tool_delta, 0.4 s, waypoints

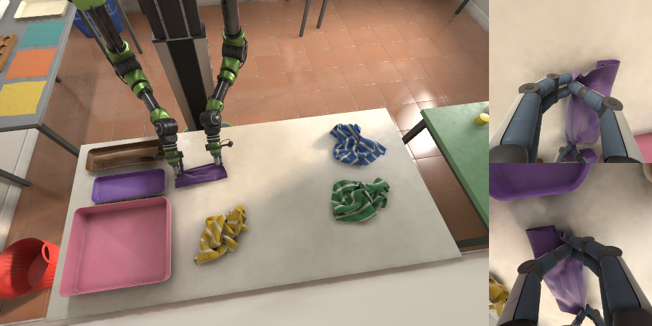R -333 1028 467, 3 98 -20, -14 20 97, 0, tips 0 -6 142, 12 6 145, -12 7 145. L -146 1032 514, 3 98 -19, 14 -20 -97, 0, tips 0 5 142, 12 -6 145, -12 -6 144. Base. Camera 1057, -1 90 44, 100 1 0

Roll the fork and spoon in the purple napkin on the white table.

R501503500499499500500t500508497i500493497m500493497 L500498500502500500500t500492496i500506498m500507497 B500500500
